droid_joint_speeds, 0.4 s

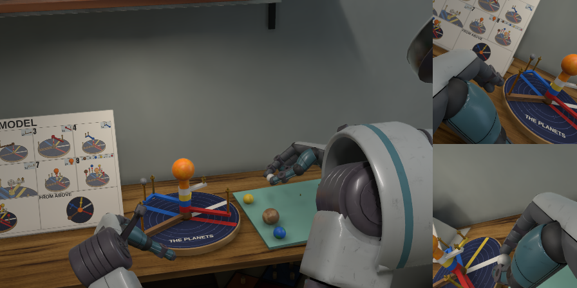R joints 94 35 -77 127 23 -46 121, 606 190 122, -7 88 -47, 100 8 -1, 7, tips 23 38 153, 24 76 155, 9 55 84. L joints 5 24 65 132 82 -74 33, 418 533 103, 48 -63 -61, -82 -57 -5, 119, tips 21 14 152, 30 -130 154, 6 -130 155. Torso joints 336. Base. Camera -573 572 757, 90 -18 -40, -20 -98 -2

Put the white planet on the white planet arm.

[0.19, -0.50, 0.02, -0.32, 0.08, -0.21, 0.03, 1.00, 0.000, 0.000, 0.000, 0.000, 0.000, 0.000, 0.000, 0.000, 0.000, 0.00, 0.00, 0.00, 0.00, 0.00, 0.00, 0.00, 0.00, 0.000, 0.000, 0.000, 0.000, 0.000, 0.000, 0.000, 0.000, 0.000, 0.002, 0.000, 0.000, 0.000]
